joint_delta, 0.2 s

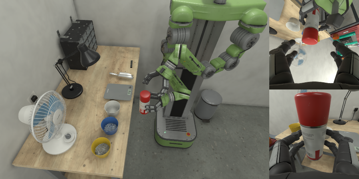R joints -16 -35 37 100 63 112 -48, 392 -367 159, 28 -95 -17, -96 -28 1, 58, tips 19 -37 146, 18 37 146, -18 36 146, -18 -37 146. L joints -64 13 56 68 132 116 67, 383 -334 293, 43 -52 -74, 72 70 -7, 104, tips 18 59 146, 18 -60 146, -18 -60 146, -18 60 146. Torso joints 793. Camera 1029 -374 968, -68 -7 -73, -10 100 0

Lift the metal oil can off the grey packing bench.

R492502497500500494507485t500543482i500439466m500440465r500559467 L488497498501501481472501t500501500i500500500m500500500r500500500
